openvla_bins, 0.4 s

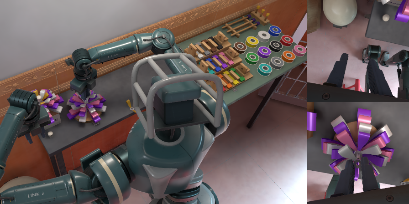R -278 -28 1314, -11 60 79, 48 -67 57, 14. L -404 120 1109, -11 60 80, 82 -40 41, 35. Base. Camera 1943, 11 -60 -79

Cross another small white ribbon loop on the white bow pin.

127 136 139 128 127 126 30 128 128 128 128 128 128 80 128 128 128
